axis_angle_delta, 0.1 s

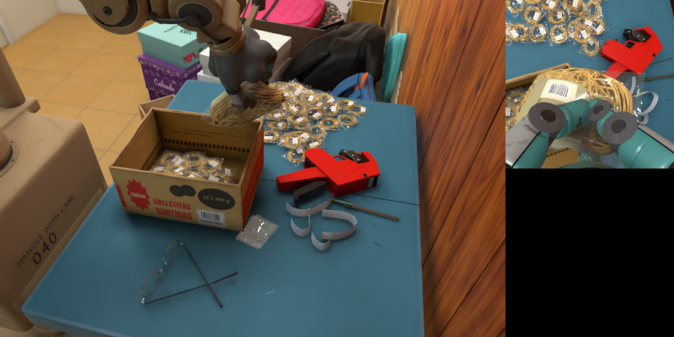R 548 190 264, 22 47 -85, 74 -65 -16, 8, tips 0 -9 116, 6 4 118, -23 13 118. Camera 703 -405 630, -20 71 -68, 97 25 -2

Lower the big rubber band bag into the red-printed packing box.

position: -4.3 -0.7 -0.1; rotation: -0.36 0.23 0.91 9.3; gripper: 0.0; thumb: 0.0 1.6 -1.5; index: -2.6 -1.5 -3.6; middle: 2.5 -1.4 -2.3
